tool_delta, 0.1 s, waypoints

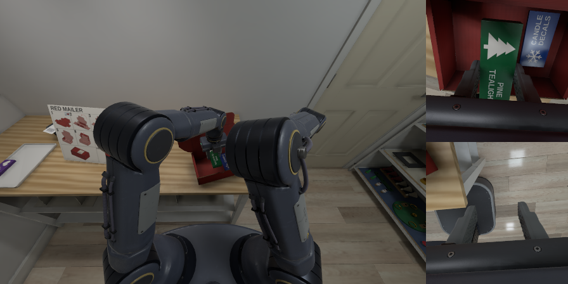R 290 507 332, 0 100 0, 100 0 0, 55. L 3 550 399, -1 100 0, 96 1 29, 42. Base. Head 0 49. Camera 668, 0 75 66, 100 0 0

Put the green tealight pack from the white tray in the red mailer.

R500499500500500500500 L501518500500500499494 B500499500 E497500
